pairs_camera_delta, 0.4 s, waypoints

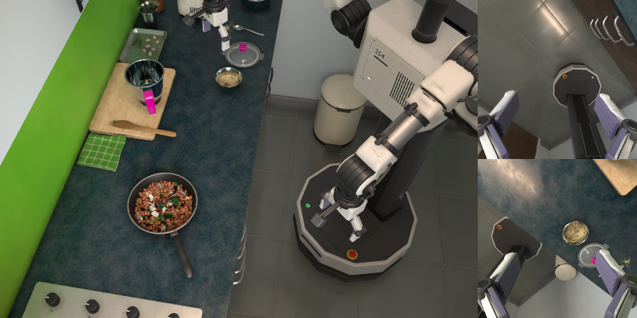R -74 -387 1532, 0 56 83, -58 -67 46, 96. L 247 155 1167, 0 56 83, -58 -67 46, 96. Camera 1384, 0 -56 -83

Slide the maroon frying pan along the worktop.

R: position x=+0 y=+47 z=+71 rotation rx=+0.0 ry=-0.1 rz=+0.1 | L: position x=+0 y=+47 z=+70 rotation rx=+0.0 ry=-0.1 rz=+0.1
